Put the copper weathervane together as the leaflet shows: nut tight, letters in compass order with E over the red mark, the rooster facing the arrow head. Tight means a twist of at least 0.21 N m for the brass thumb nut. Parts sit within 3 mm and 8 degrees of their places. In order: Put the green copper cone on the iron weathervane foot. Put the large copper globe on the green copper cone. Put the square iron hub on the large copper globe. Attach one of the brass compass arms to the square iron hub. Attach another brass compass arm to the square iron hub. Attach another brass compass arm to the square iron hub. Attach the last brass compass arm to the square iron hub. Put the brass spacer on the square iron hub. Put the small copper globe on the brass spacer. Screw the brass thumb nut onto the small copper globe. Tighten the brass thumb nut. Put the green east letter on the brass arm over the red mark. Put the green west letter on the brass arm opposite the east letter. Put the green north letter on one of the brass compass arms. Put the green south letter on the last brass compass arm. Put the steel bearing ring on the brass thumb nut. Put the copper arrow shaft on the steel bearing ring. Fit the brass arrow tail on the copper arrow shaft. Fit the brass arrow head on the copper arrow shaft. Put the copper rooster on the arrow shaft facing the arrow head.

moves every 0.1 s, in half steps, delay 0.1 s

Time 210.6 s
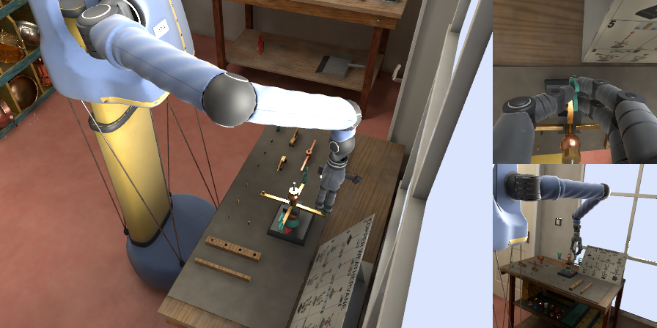C546 R559803498492599492458489410000t500489675i515510677m485510677e484660461

R499496502
hold
hold
hold
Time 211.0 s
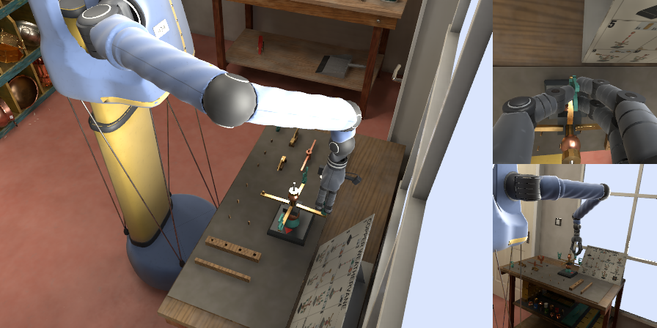C546 R559803498492599492458490410000t500489675i515510677m485510677e484660461

R498502503
R498506503
R498508503
R499508502
hold
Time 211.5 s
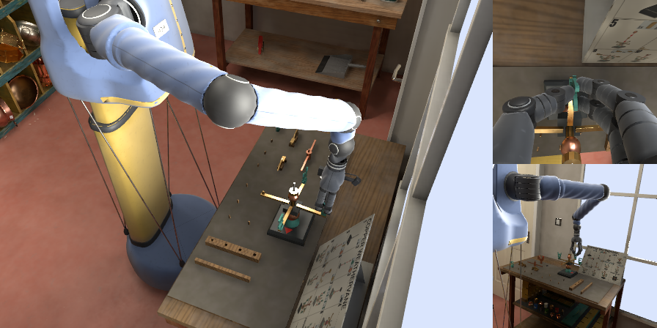C546 R559804498492599492458489410000t500489675i515510677m485510677e485661461

hold
Rt500515493i500487494m500487495
R500500503500502500500t500505498i500495498m500495498
Rt500499500i500501500m500501500
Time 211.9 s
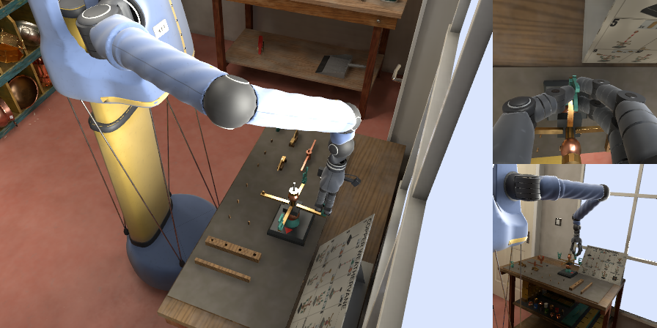C546 R559805498492599492458490410000t500489675i515510677m485510677e485661461

Rt500498500i500502500m500502500
Rt500497500i500503500m500503500
Rt500496500i500504500m500504500
Rt500488500i500511500m500510500
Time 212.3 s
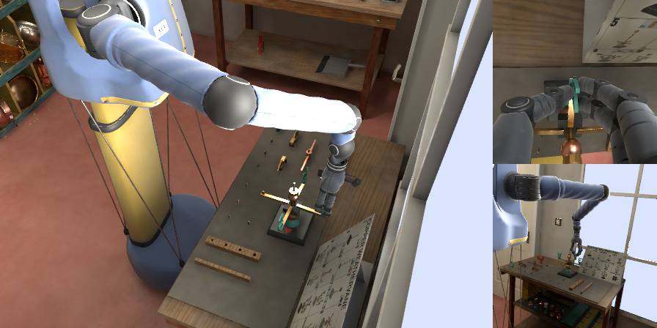C546 R559805498492599492457490410004t500486676i515513677m485513678e485662461

R498496503t500490500i500509500
Rt500493501
hold
Rt500499501i500501501
